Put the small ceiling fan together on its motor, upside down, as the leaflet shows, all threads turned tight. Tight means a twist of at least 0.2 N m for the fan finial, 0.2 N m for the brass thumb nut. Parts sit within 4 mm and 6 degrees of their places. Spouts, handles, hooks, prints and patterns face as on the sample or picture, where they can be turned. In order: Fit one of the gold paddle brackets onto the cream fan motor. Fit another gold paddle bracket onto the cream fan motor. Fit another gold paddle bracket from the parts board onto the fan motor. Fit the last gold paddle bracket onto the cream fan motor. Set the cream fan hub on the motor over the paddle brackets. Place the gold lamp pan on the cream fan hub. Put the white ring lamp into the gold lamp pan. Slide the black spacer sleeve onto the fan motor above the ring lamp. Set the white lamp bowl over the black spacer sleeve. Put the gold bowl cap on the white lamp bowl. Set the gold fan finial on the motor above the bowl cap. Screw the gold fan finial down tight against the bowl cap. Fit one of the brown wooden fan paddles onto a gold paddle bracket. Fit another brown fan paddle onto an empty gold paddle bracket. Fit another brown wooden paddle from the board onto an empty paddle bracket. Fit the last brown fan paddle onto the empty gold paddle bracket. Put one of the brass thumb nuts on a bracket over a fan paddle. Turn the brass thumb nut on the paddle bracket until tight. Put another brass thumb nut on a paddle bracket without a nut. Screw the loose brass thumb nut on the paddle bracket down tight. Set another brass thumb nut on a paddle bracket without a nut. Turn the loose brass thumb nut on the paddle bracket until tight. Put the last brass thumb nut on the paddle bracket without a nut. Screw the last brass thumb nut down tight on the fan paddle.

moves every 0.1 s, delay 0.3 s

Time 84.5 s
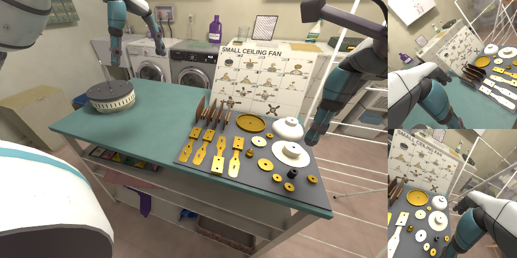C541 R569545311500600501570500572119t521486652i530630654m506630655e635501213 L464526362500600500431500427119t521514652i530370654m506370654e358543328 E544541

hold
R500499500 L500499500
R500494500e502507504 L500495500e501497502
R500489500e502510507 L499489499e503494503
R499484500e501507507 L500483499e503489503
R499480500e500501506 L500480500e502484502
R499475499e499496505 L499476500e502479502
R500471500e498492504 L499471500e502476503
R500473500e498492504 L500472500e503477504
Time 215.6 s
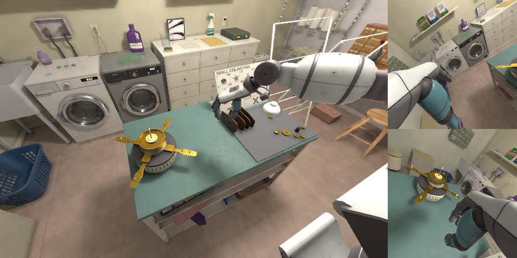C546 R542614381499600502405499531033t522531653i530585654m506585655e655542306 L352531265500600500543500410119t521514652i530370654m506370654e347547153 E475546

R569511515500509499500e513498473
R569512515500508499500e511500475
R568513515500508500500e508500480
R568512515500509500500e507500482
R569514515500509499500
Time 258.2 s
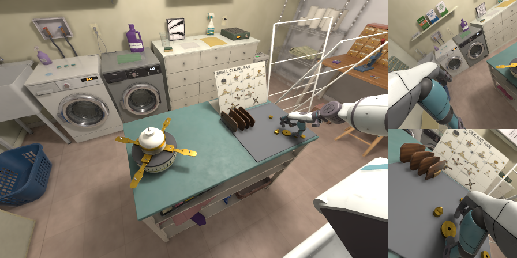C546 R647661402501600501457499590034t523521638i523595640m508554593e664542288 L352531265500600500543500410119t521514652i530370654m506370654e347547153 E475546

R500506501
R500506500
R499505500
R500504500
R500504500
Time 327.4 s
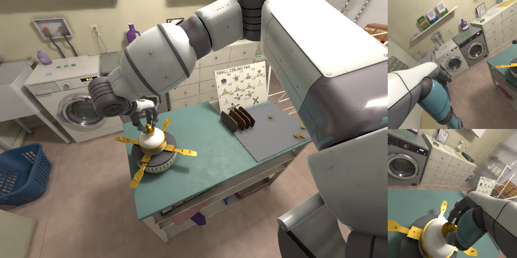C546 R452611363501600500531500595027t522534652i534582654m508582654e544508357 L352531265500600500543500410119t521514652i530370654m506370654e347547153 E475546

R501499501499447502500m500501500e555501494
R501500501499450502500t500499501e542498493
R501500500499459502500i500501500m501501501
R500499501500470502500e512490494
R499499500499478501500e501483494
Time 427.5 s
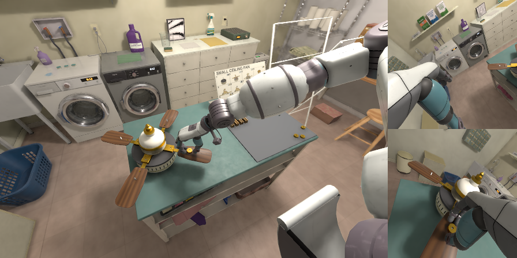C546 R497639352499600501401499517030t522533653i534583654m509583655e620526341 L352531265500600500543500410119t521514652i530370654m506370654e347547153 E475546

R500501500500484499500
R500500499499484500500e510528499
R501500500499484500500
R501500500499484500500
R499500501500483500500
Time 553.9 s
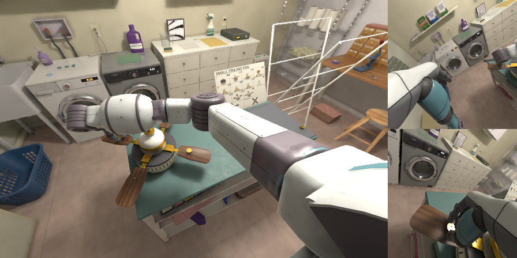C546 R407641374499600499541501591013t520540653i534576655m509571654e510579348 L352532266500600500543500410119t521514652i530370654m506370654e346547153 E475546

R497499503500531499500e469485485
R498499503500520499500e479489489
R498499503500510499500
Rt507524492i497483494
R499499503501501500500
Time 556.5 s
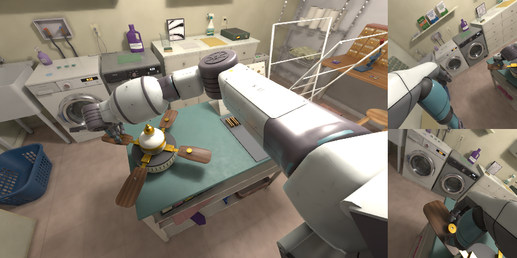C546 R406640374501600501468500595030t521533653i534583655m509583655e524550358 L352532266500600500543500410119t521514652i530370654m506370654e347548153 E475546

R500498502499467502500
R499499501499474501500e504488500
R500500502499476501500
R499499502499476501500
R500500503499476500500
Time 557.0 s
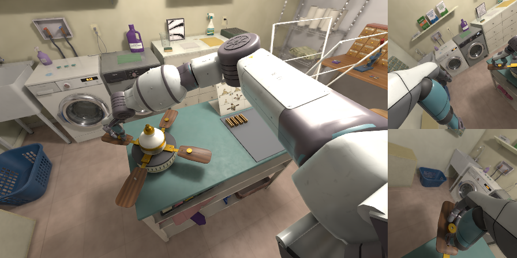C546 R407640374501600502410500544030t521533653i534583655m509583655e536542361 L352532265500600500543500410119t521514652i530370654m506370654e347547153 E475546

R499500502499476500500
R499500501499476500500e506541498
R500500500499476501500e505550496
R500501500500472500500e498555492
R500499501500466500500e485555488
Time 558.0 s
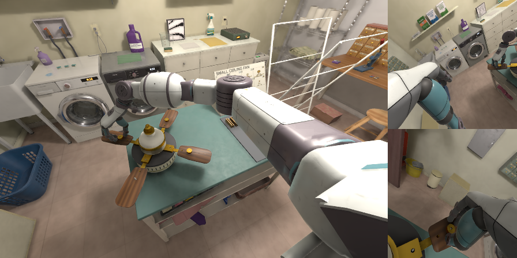C546 R407640375499600501412499452030t521533653i534583655m509583655e533571357 L352532265500600500543500410119t521514652i530370654m506370654e346547153 E475546

R498499500501468498500
R500500500501478498500
R501500500501488498500
R501500501
hold
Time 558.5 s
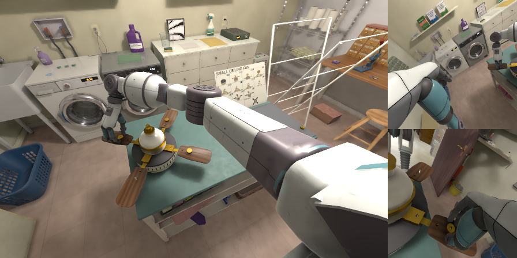C546 R407641375498600499466499406030t521533653i534583655m509583655e507572348 L352532266500600500543500410119t521514652i530370654m506370654e347547153 E475546

hold
hold
Rt500501500i500497500m500498500
R500500500501501499500t500504500i500494500m500495500
R501500500501502499500m500495500
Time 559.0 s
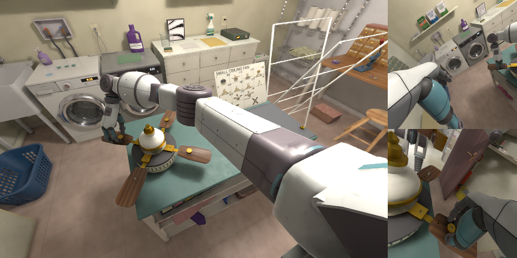C546 R407641375499600500476500403030t521533653i534583655m509583655e501571346 L352532266500600500543500410119t521514652i530370654m506370654e346547153 E475546

R501500500500504500500t500504500i499494500m500495500
R501501500500507500500t500503500i499494500m500495500
R500501500500512500500t500503501i500499500m500495500e519502509
R500500500500522500500t500499500m500498500
R501500501500533501500t501508498i499494498m499497498
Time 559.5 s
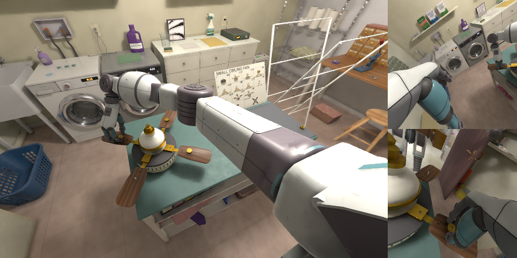C546 R407641375500600501473501404021t521537653i534578655m509578655e503571347 L352532266500600500543500410119t521514652i530370654m506370654e347547153 E475546

R501500501500542501500t502518494i498488496m499493496
R502500501500546502500t503525491i497484495m499490495e561501517
R501499500500545502500
R501499500500541502500t503523492i497484495m500490496e544487512
R500500500500538502500
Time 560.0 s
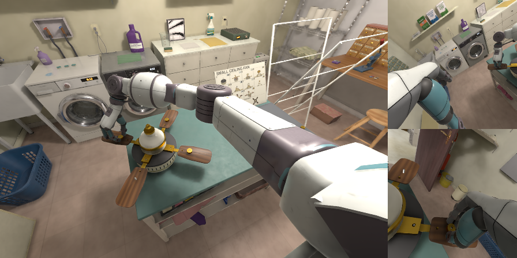C546 R407641375501600501441502420017t521538653i534576655m509575654e521574353 L352532265500600500543500410119t521514652i530370654m506370654e347547153 E475546

R500499500500535501500
R500499500501532501500e518478507
R500499500501530501500
R501499500501530501500
R500500499500531501500e503492502
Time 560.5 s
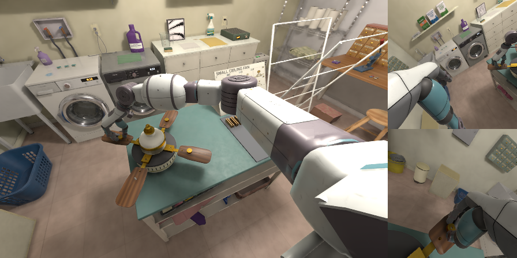C546 R407641375501600501401501485014t521540652i534575655m509573654e540568358 L352532266500600500543500410119t521514652i530370654m506370654e347547153 E475546

R500500499500532500500
R500499500500533500500
R499500500501537500500
R499500499501543500500
R499499499501548500500e470513493
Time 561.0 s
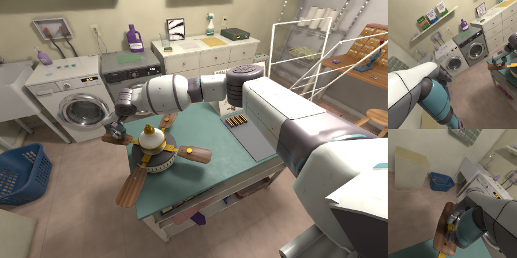C546 R407641375500600501408500538014t521540652i534575655m509573654e543562360 L352532265500600500543500410119t521514652i530370654m506370654e347547153 E475546

R499500500501552500500
R498499500501554499500e451512487
R498499500501555499500
R498499500501555498500e443513479
R498499500500555498500t505525492m499492497
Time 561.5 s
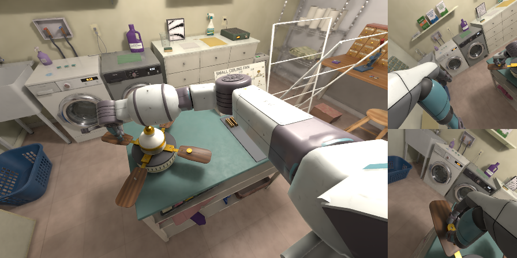C546 R407641375499600500459500591014t521539653i534575655m509573654e533569357 L352532265500600500543500410119t521514652i530370654m506370654e346547153 E475546

R498500500500555498500e441501475
R498500500500555498500e442481478
R498499500501551498500e447475479
R498499500500545499500e456485479
R499499501500535499500e467489482
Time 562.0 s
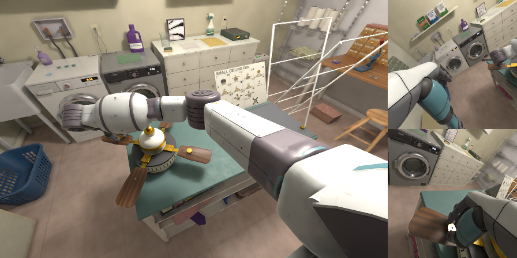C546 R407641375499600500551501586014t520539653i534574655m509573654e507576347 L352532265500600500543500410119t521514652i530370654m506370654e347547153 E475546

R499500501499524499500e476489488
R499499501499514499500
hold
hold
hold
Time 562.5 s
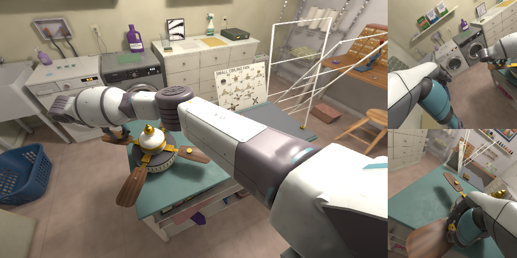C546 R407641375500600501595499533013t520540653i534574655m509574654e488568339 L352532266500600500543500410119t521514652i530370654m506370654e347547153 E475546

R500500500500500500500m500490495
hold
hold
hold
R499500501499499500500t505520493i497487495m499492496
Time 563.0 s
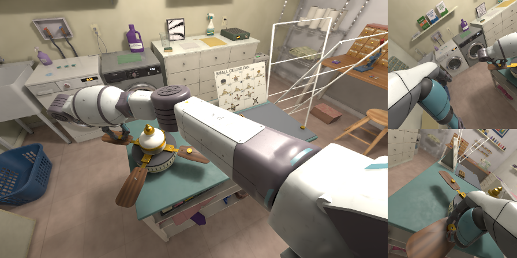C546 R407641375501600501596499527013t520540653i534574655m509574654e486567338 L352532265500600500543500410119t521514652i530370654m506370654e347547153 E475546

Rt502509498i499495499m500497499
R499499500499498501500t500499500i500501500m501500500
R499499500499496501500m501501500
R499500500499492500500t500499500
R499500500499486500500i500500499m500500499
R499500500499475500500t500498500i500502500m500501500e518490514
R500500500499464500500t500494500i499507500m499506500
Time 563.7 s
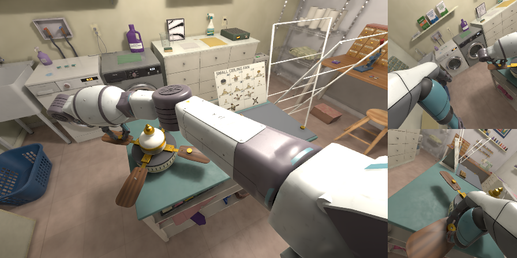C546 R407641375500600501595500530017t520538653i534576656m509575655e487567339 L352532265500600500543500410119t521514652i530370654m506370654e347547153 E475546

R500500500499453500500t501493500i499508500m499508500e536480525
R501501499499446500500t501496500i500505499m500507499
R501500499499442500500t501500500m500503499e550476528
R502500498499441500500m501500500
R502499499499441500500m500498500e556479523
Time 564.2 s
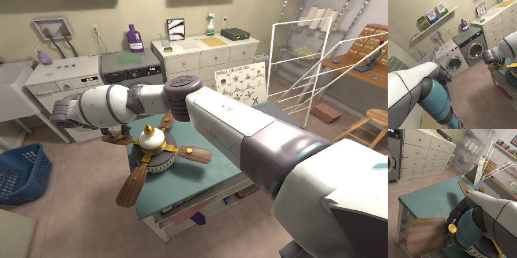C546 R406641375501600501570499572028t520533653i534582655m509581655e497562346 L352532265500600500543500410119t521514652i530370654m506370654e347547153 E475546

R502500500499441501500e556482520
R502500500498442501500m500499500
R502500500498444501500e547487511
R501499501499451501500
R500498502499459502500e520478504
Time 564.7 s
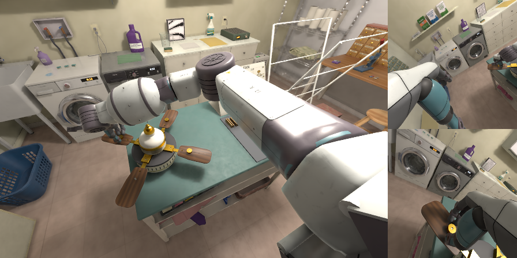C546 R406640374502600502475499597030t521533653i534583654m509583654e522551358 L352532265500600500543500410119t521514652i530370654m506370654e347547153 E475546

R501502500498464501500
R499499502498467501500
R500499502498472501500e502490501
R500499503499475501500
R500499502499476500500
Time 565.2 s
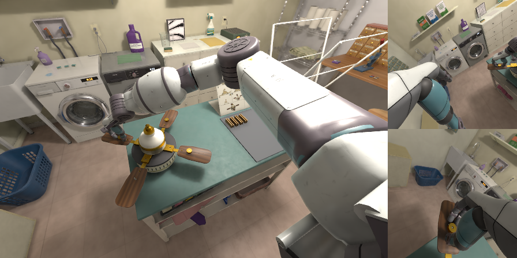C546 R407641374501600502412500548029t521533653i534583654m509583654e536543361 L352532265500600500543500410119t521514652i530370654m506370654e346547153 E475546

R499499501499476500500
R499500501499475500500e506542498
R499500501499472500500e504555495
R499500501499470501500e496557492
R499500501499469501500e487551489
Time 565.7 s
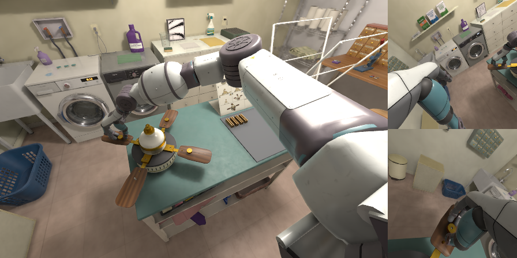C546 R407640374500600501400500504029t521533653i534583654m509583654e537544361 L352531265500600500543500410119t521514652i530370654m506370654e347547153 E475546

R499500501500463500500e472548484
R500501500500457499500e456535482
R499501499500454499500
R498501500500455499500
R498500500501462499500
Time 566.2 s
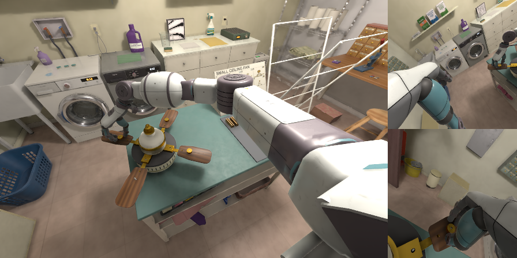C546 R407640375499600501409499459029t521533653i534583654m509583654e533570357 L352531265500600500543500410119t521514652i530370654m506370654e346547153 E475546

R499499500501474498500
R500499500501485498500
hold
R500500500501498499500
hold
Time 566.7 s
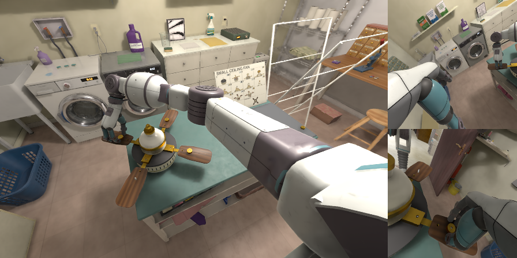C546 R407641375498600500462499408029t521533653i534583654m509583654e510573349 L352532265500600500543500410119t521514652i530370654m506370654e347547153 E475546

hold
Rm500499500
R500501500500501499500t500504500i499496500m500496500
R500501500500502499500
R500500500500504500500m500495500
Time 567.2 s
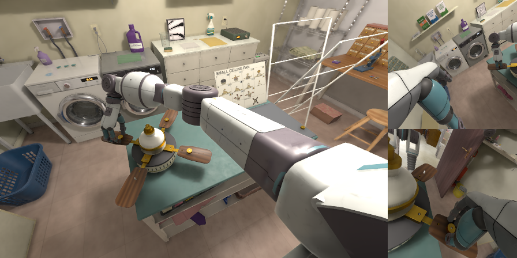C546 R407641375499600500467500405029t521533653i534583654m509583654e506572348 L352532265500600500543500410119t521514652i530370654m506370654e347547153 E475546

R501500501500507500500t500503500i500496500m500495500e512499505
R501500501500512500500t500498500i500496500
R500500500500522500500t500498500m500495500
R501500500500531500500t500504499i500499499m500498499
R502500501500539501500t501515496i499495498m499495497e555506515
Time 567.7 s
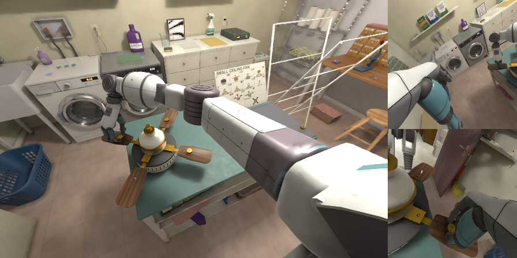C546 R407641375500600500462500407021t521537653i533579654m509577654e508572349 L352532265500600500543500410119t521514652i530370654m506370654e347547153 E475546

R502499501501544501500t502524493i499492497m499491495e557496516
R501499500500543502500t503524493i498490497m499490496
R500499499500539502500i498488496m500490496e540489510
R500499499500536502500i498487496
R499499499501534501500t504521493e523480508
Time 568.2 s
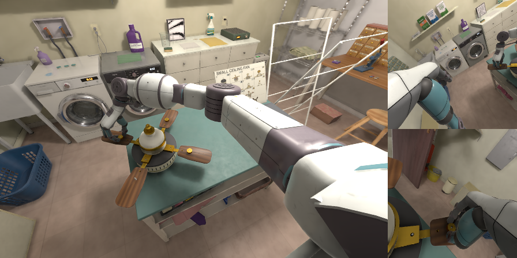C546 R407641375502600501419502441015t520540652i534577654m508574653e528573355 L352532265500600500543500410119t521514652i530370654m506370654e347547153 E475546

R499499499500532501500i498488496e516476507
R500499499500531501500
R500499499500531501500
R499500499501532501500
R499499499501533500500
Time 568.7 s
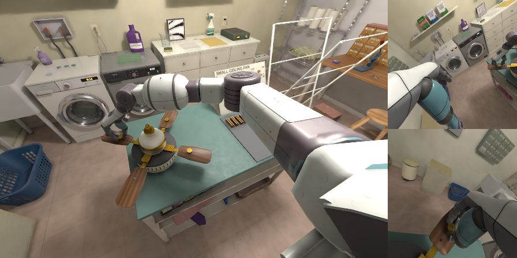C546 R407641375501600501400501500014t520540652i534576654m509573653e542565359 L352531265500600500543500410119t521514652i530370654m506370654e347547153 E475546

R499499499501534500500
R498499499501539500500e485511496
R498499499501545500500
R498499500501550500500e465513491
R498499500501552500500
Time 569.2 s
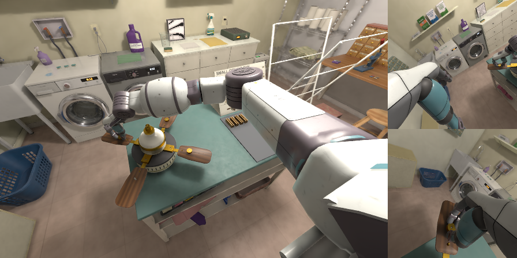C546 R408641375500600501415500553014t520540652i534576654m509573653e542564359 L352531265500600500543500410119t521514652i530370654m506370654e346547153 E475546

R497499500501554499500e449512485
R497499500501554499500t506522492
R497499501501554498500e442513478
R498499501500554498500
R498499501500554498500e442498476
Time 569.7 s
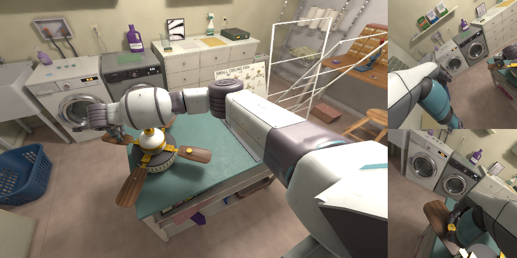C546 R407641375499600500475500597014t520540652i534575654m509573653e526572355 L352532265500600500543500410119t521514652i530370654m506370654e346547153 E475546

R498500501500554498500e443477479
R498499501501549498500e448473481
R498498501500543498500e458483480
R498499501500532499500e469490484
R499498502500521499500e479490489
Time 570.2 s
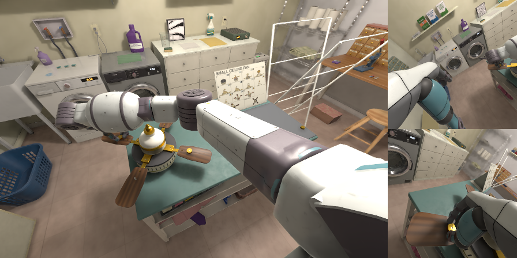C546 R407641375499600500570501571013t520540652i534575653m509573653e500573345 L352531265500600500543500410119t521514652i530370654m506370654e346547153 E475546

R499498502500511499500
hold
R499499501499501500500t507522493
hold
hold
